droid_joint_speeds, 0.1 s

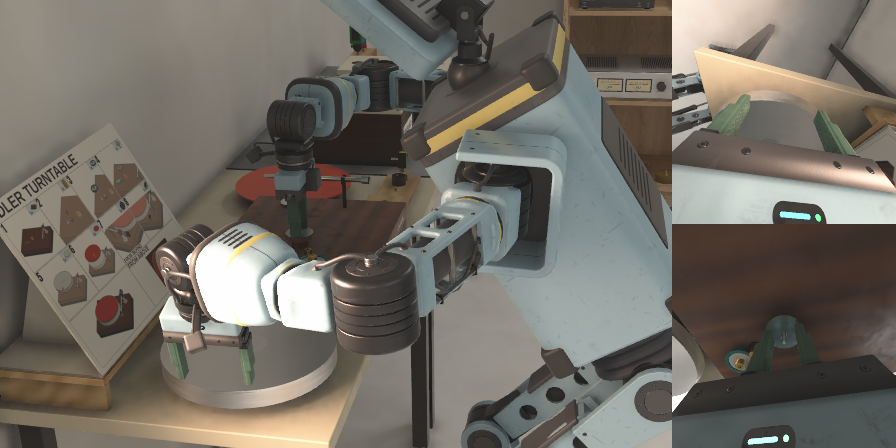R joints 119 32 -86 110 88 -93 78, 469 -110 115, 0 0 -100, 0 -100 0, 30. L joints 125 77 -97 109 100 -79 121, 457 390 100, 1 -22 -98, 100 2 1, 90. Torso joints 332. Base. Camera -40 1573 856, 23 -89 -39, -97 -23 -5

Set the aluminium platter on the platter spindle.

[0.13, -0.01, 0.12, -0.01, 0.17, -0.14, 0.01, 0.72, 0.00, 0.00, 0.00, 0.00, 0.00, 0.00, 0.00, 0.18, 0.000, 0.000, 0.000, 0.00]
